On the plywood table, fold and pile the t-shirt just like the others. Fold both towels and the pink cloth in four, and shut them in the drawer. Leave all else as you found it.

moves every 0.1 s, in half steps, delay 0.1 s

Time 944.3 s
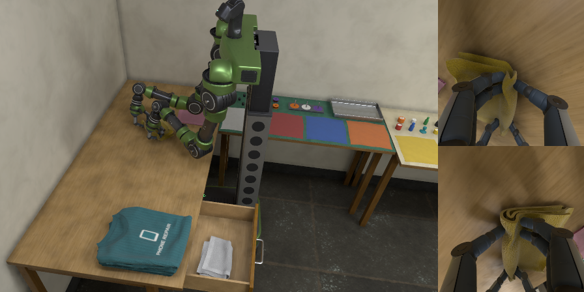C541 R399837677529596503569477568011t500489639i512518643m488516643e480794675 L422837648506596528425523438010t500511640i512484643m488484643e490796581

R507500503t500506499i500490498m500491498 L507502503504502497500t500500502i500503501m500503501
R507500503504500497500t500506499i500490498m500491498 L507502503504500497500t500498501i500504500m500504500
R507502505503500495500t500506499i500491498 L507502505503500495500t500496500m500505499
R507504505t500508498i500489497m500490497 L509502504503500495500t500494498i500506498m500506498
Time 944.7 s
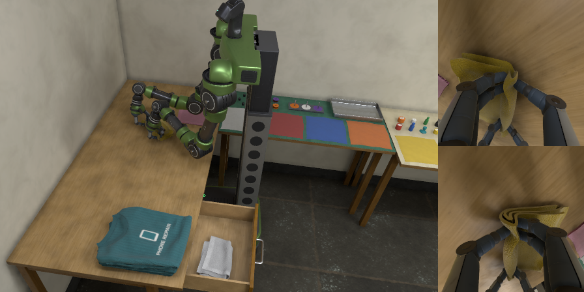C541 R400837677530595505569475568007t500490640i512515644m488514644e480794675 L423837648508595530425525439010t500513642i512486645m488485645e490796581

R507504505503498495500t500512496i500487496m500487496 L509502504503502495500t500490496i500509497m500509497
R509504504 L507504503t500491497
Rt500510496i500489496m500488496 Li500508498
R507504503502500498500t500508497i500490497m500489496 Lt500493498i500507498m500508498
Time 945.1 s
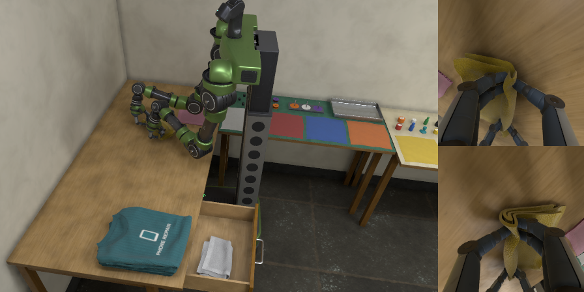C541 R401836678532594507568472568005t500491641i512513645m488514645e479794675 L424837649510594532425528440007t500511642i512487645m488486645e490796581

R504504501t500507498i500491497m500491497 Lm500507498
Rt500512495i500487495m500486495 Lt500487494i500512495m500513495
Rt500513494i500486494m500485494 Lt500484492i500514494m500515494
Rt500514494
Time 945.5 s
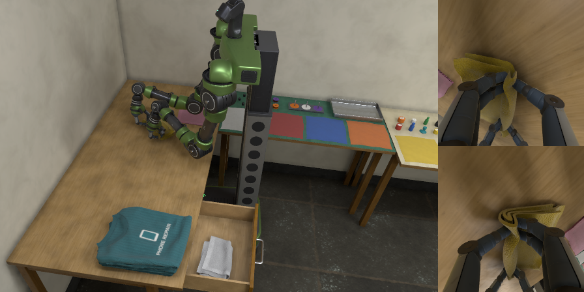C541 R401836678533594507567471568004t500491641i512513645m488513645e479794675 L424837649511594532425529440006t500510642i512488645m488487645e490796581

Ri500485495m500485494 Li500515494m500515494
hold
Ri500485494
Ri500485494m500484494 Lt500484492
hold
hold
Rt500515493m500484493
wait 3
L504500499
R504498501e502494500 L504494499e500492500
R504488501e502484500 L504486499e500482500
R504474501e502470500 L502474500e500470500
R502462500e500458500 L502460500e500458500
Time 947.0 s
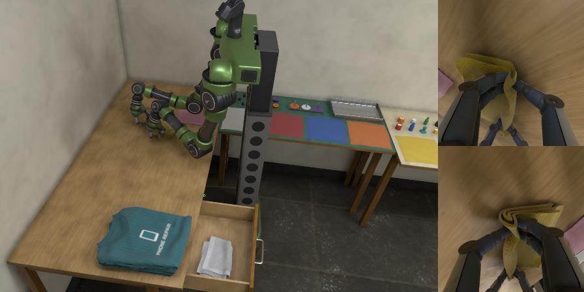C541 R401835678533594507567471568004t500491641i512513645m488513646e479792675 L424836649511594532425529440006t500510642i512488645m488487645e490794581

R502448500i500484494e498450500 L502448500e498450500
R502436498e498444500 L502436498e498446500
R502430498e496442501 L502430498e496444503
R500434498e496442501 L502434498e496444501
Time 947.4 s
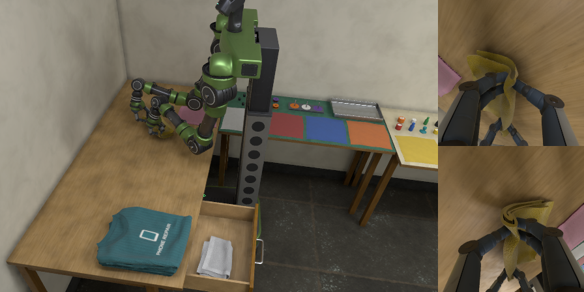C541 R401827678533594507567471568004t500491641i512513646m488513646e479783675 L424827649511594532425529440005t500510642i512488645m488487645e490786581

R500440500e496444501 L502440500e498444500
R502444500e498444500 L502444500e498444500
R502442500e498444500 L502444500e498444500
R502444500e498444500 L502446498e498444500
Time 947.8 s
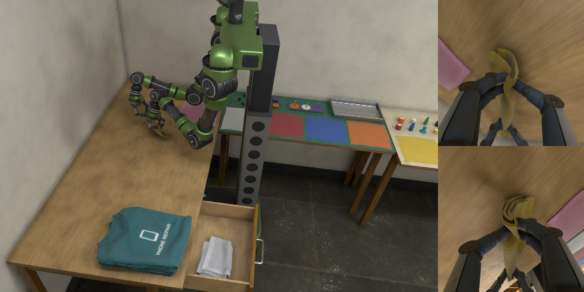C541 R401819678533594507567471568004t500491641i512513646m488513646e479777675 L424819649511594532425529440005t500510642i512488645m488487645e490779581

R502442498e498444500 L502444498e498444500
R502446498e498444500 L502446498e498444500
R502442498e498444500 L502442498e498444500
R502444500e498444500 L502444498e498444500
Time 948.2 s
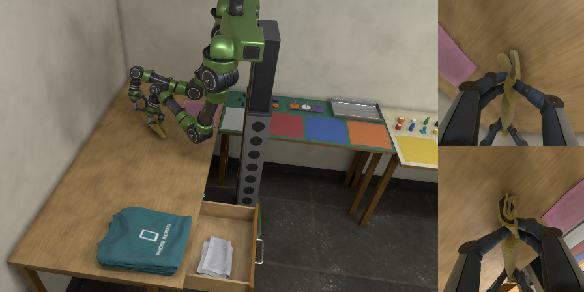C541 R401808678533594507567471568004t500491641i512513646m488513646e479766675 L424809649511594532425529440005t500510642i512488645m488487645e490768581

R502444500e498444500 L502446498e498444500
R502444500e498444500 L502444500e498444500
R502444498e498444500 L502446500e498444500
R502442498e498444500 L502442500e498444500
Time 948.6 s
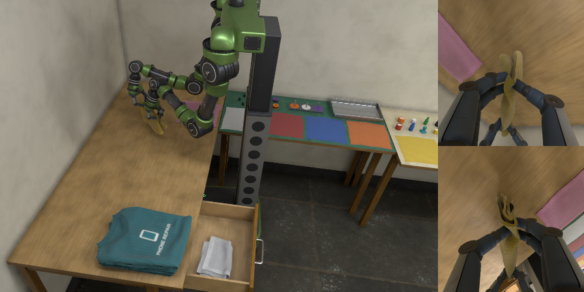C541 R401800679533594507567471568004t500491641i512513646m488513646e479757675 L424800649511594532425529440005t500510642i512488645m488487645e490759581

R502444498e498444500 L502444498e498444500
R502444500e498444500 L502444498e498444500
R502444500e498444500 L504444497e498444500
R502444500e498444500 L504444497e500444500
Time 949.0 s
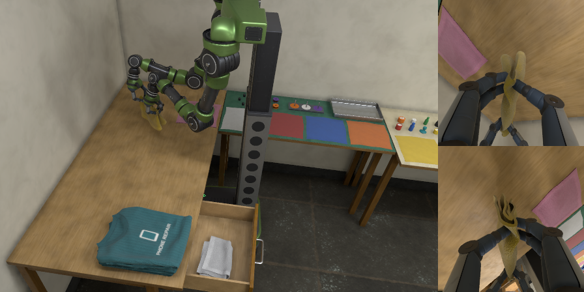C541 R401791678533594507567471568004t500491641i512513646m488513646e479748675 L424791649511594532425529440005t500510642i512488645m488487645e490750581

R502442498e498444500 L504442497e498444500
R502444498e498444500 L502444498e498444500
R502442498e498444500 L502444498e498444500
R502444500e498444500 L502444500e498444500
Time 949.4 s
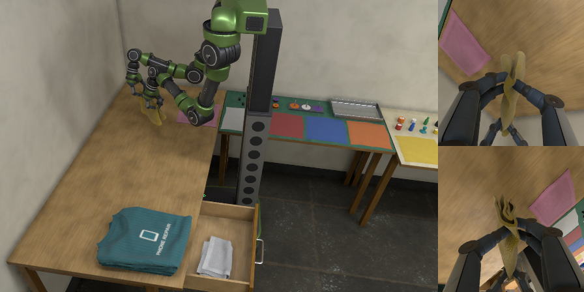C541 R401782678533594507567471568004t500491641i512513646m488513646e479739675 L424782649511594532425529440005t500510642i512488645m488487645e490741581

R502444500e498444500 L502444500e498444500
R502446500e498444500 L502446500e498444500
R502450498e500444500 L502452498e500444500
R502460498e500448500 L502460498e500450498
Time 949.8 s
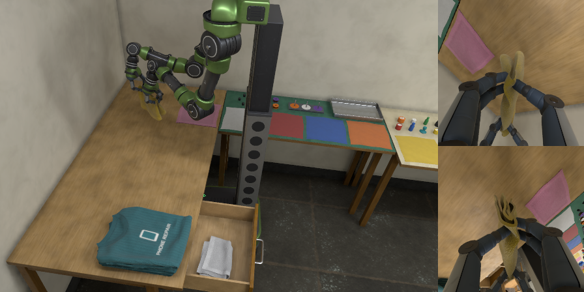C541 R401773679533594507567471568004t500491641i512513646m488513646e479730675 L424773649511594532425529440005t500510642i512488645m488487645e490732581

R502470498e500462500 L504472497e500462498
hold
hold
hold
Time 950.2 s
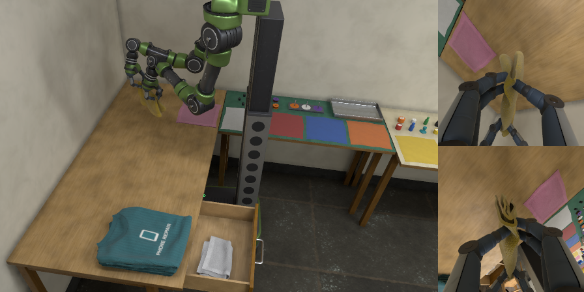C541 R401769678533594507567471568004t500491641i512513646m488513646e479725675 L424769649511594532425529440005t500510642i512488645m488487645e490728581

L502496498
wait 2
R507498493498496502500 L509498496502496500500
R509500486496492503500 L519500494504492499500
R514502479496488503500 L529502490505488497500
